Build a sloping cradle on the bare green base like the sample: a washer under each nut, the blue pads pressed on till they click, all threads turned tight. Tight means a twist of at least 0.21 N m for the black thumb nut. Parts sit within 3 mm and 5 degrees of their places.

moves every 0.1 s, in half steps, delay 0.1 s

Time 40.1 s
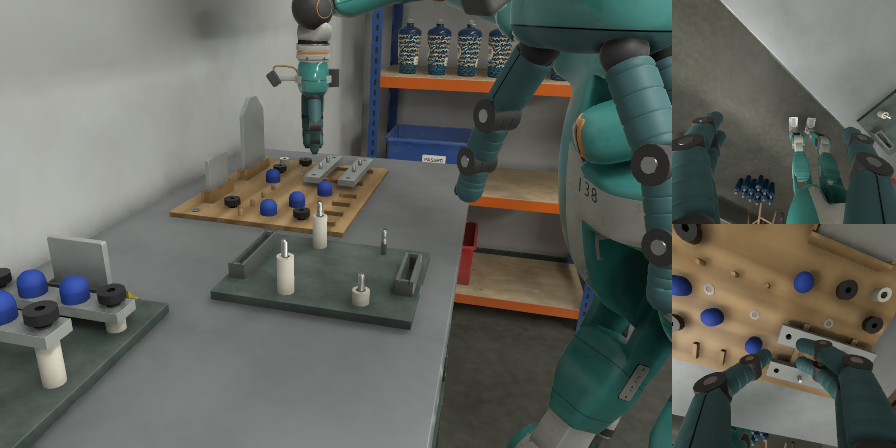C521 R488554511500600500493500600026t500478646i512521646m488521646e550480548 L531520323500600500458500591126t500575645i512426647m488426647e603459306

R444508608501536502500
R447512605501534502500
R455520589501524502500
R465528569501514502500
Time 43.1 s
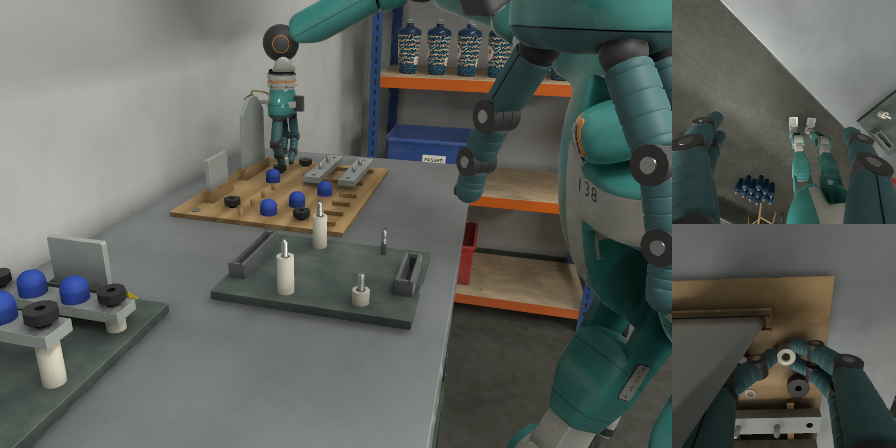C521 R472571542500600500524500597010t500486645i512513646m488512646e540481543 L531520323500600500458500591126t500575645i512426647m488426647e603459307

R502470499500498500500i500491497m500490497
R508448489500490500500
R518434473500478500500
R536436451500468500500m500491496
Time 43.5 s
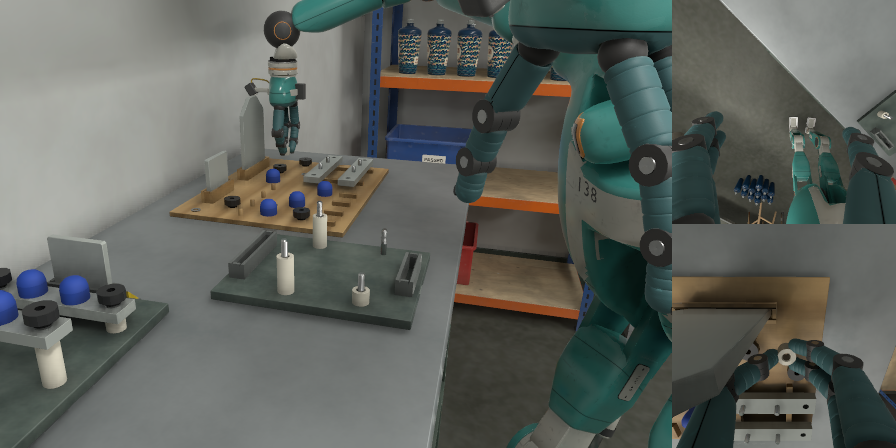C521 R473563541500600500518500598008t500487644i512513646m488512647e543480544 L531520323500600500458500591126t500575645i512426647m488426647e603459307

R556452428502462499500
R569470410500458500500e547510523
R574484401499456498500e538510517
R576494397499456498500e525508510
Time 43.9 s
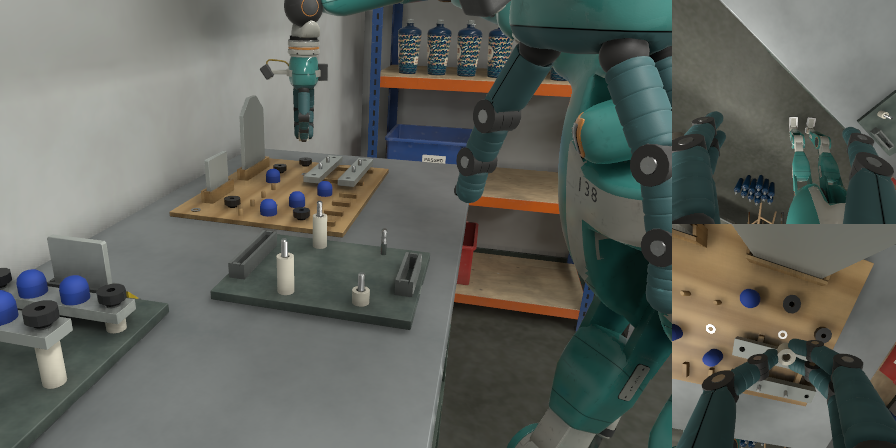C521 R486553524499600500488499599008t500487644i512513646m488512646e554480550 L531520323500600500458500591126t500575645i512426647m488426647e603459307

R574500396499458498500e511504504
R567500393499456498500e492498497
R561502389499456498500e472494489
R555502386499456498500
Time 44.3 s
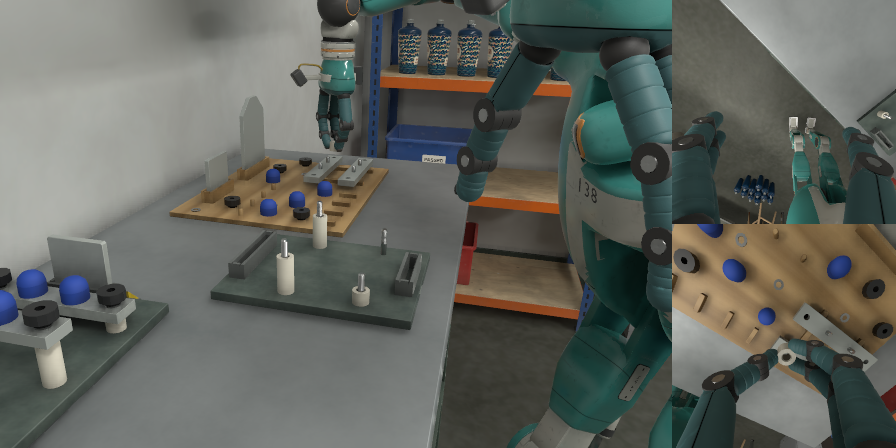C521 R501552501499600501456499590008t500487644i512513646m488512646e557481551 L531520323500600500458500591126t500575645i512426647m488426647e603459306

R548504380498456496500
R540502378499456498500
R533502377499456498500
R524500378499456498500
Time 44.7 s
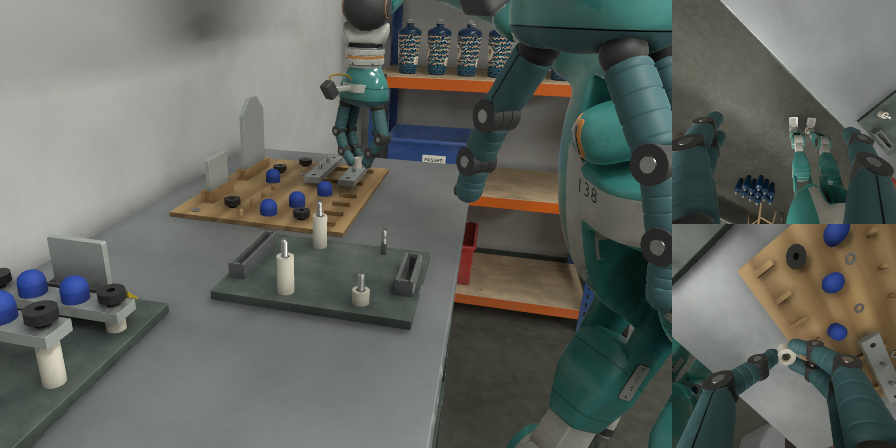C521 R512553474499600501428499570008t500487644i512513646m488512646e542478543 L531520323500600500458500591126t500575645i512426647m488426647e603459307

R518500375497456499500e405474398
R516502374497458499500e412474385
R513504377499458498500e422482380
R510508390499464498500e440492389
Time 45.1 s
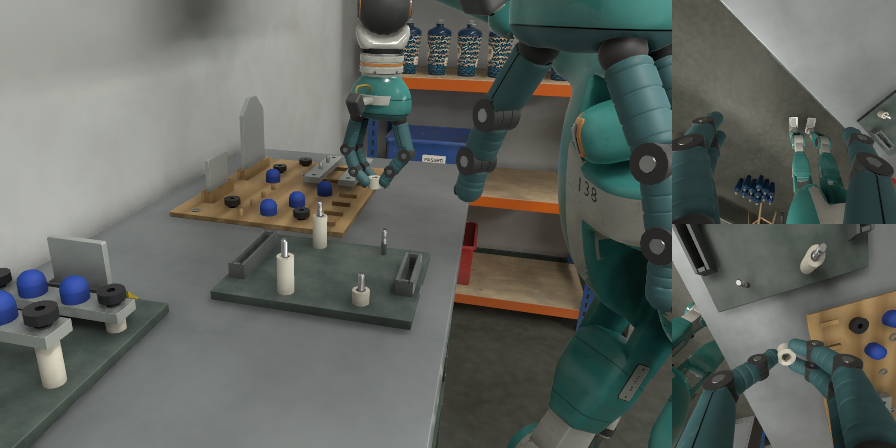C521 R516553447500600501410500543008t500487644i512513646m488512646e521472521 L531520323500600500458500591126t500575645i512426647m488426647e603459307

R510512408498472501500
R508516431498482501500
R505522455
R500520478498498501500
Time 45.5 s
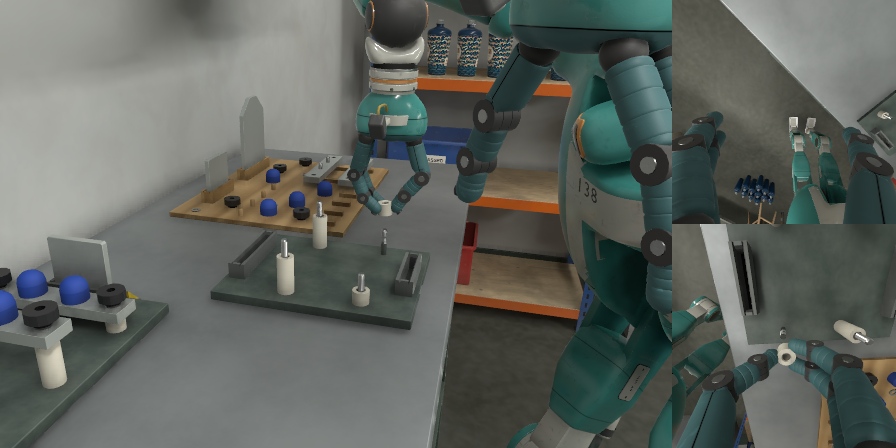C521 R518557428500600501403500525008t500487644i512513646m488512646e510472499 L531520323500600500458500591126t500575645i512426647m488426647e603459307

hold
R500502500
hold
hold
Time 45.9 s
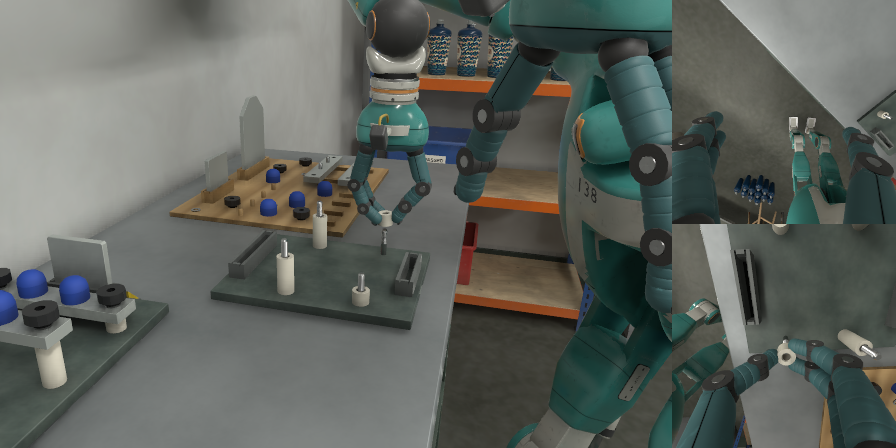C521 R518559426500600500403500525008t500487644i512513646m488511646e509473495 L531520323500600500458500591126t500575645i512426647m488426647e603459307

R500502500501500502500
R501506502502500508500
R501508502501500511500
R502510499
R500510500
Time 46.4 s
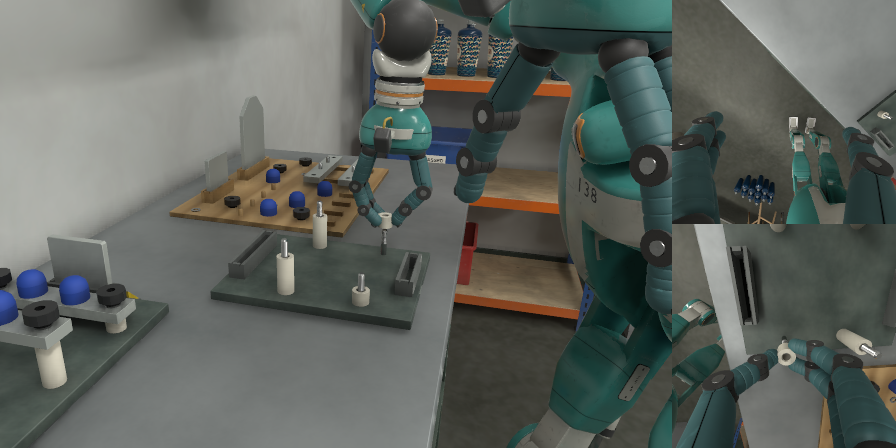C521 R518560427495600501403495525008t500487644i512513646m488511646e508473494 L531520323500600500458500591126t500575645i512426647m488426647e603459307

R500512500
R500510500
R500510500
R500510500
